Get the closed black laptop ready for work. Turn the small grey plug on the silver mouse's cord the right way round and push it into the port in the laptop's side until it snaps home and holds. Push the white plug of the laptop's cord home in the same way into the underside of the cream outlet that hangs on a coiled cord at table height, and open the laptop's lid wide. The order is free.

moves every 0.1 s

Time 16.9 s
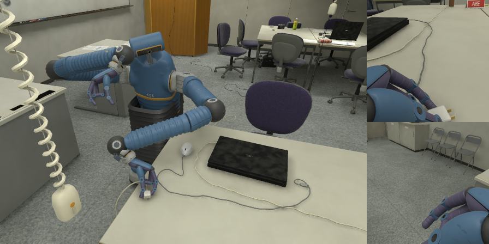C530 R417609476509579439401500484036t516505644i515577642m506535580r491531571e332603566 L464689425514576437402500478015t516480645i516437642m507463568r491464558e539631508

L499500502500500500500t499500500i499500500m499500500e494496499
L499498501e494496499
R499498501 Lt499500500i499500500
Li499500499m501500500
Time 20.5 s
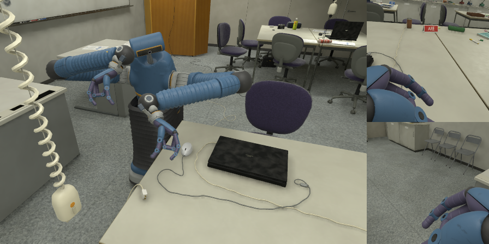C530 R417609476509579439401500484036t516505644i515577642m506535580r491531571e332603566 L482641427486566426401497516036t515495643i515422642m506466579r491469571e573602529

L494447486496510501500e501490505
R499499502 L494448486495510501500e499490504
L494448486495510500500e497491502
L494448486496510500500e496490502
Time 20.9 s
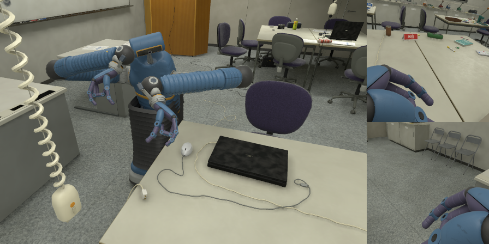C530 R417609476509579439401500484036t516505644i515577642m506535580r491531571e332603566 L479616420473561426405498532036t515495643i515422642m506466579r491469571e574597532

L493448486496510501500
L493448486495509501500
R500498501 L494449486495509501500
L495454488496509501500
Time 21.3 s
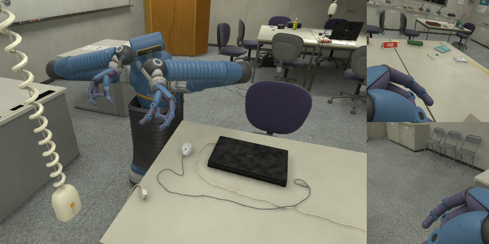C530 R417609476509579439401500484036t516505644i515577642m506535580r491531571e332603566 L476594413462557427411499546036t515495643i515422642m506466579r491469571e572592533

L496464491497507501500e493494499
L497476495497504500500
L498488499498502500500
hold
